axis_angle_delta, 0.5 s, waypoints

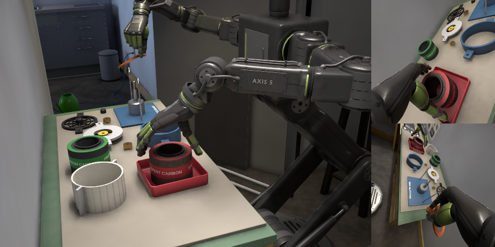R 414 -299 197, 0 -1 -100, 57 82 -1, 5, tips 15 31 125, 17 56 127, 7 45 63, -10 43 56, -22 42 51. L 477 307 81, 1 0 -100, -86 50 -1, 96, tips 16 21 118, 21 -115 120, 4 -113 122, -13 -113 118, -28 -110 98. Base. Camera 672 1103 486, -26 -89 -38, -95 30 -4

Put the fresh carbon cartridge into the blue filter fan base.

right position: 0.0 0.0 0.0; rotation: 0.83 -0.55 -0.03 0.1; gripper: 0.0; thumb: 0.1 1.5 -0.4; index: 0.2 -1.6 -0.6; middle: 0.0 0.0 0.1; ring: 0.0 0.0 0.0; little: 0.0 0.0 0.0
left position: 0.0 0.0 1.6; thumb: 0.0 -0.1 0.1; index: 0.0 0.2 0.0; middle: 0.0 0.0 0.0; ring: 0.0 0.0 -0.1; little: 0.0 -0.1 0.0
base: 0.0 0.0 0.0
